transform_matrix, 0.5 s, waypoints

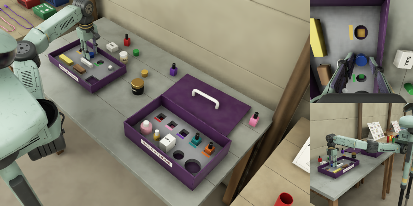R 685 458 45, 0 0 -100, 100 5 0, 41. Base. Camera 96 -632 914, 48 51 -71, 73 -68 1
matrix: -0.052 0.999 -0.003 0.685 0.999 0.052 0.003 0.458 0.004 -0.003 -1.000 0.045; gripper: 0.041
base: 0.000 0.000 0.000

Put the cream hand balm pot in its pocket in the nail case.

matrix: -0.052 0.999 -0.003 0.693 0.999 0.052 0.003 0.448 0.003 -0.003 -1.000 0.079
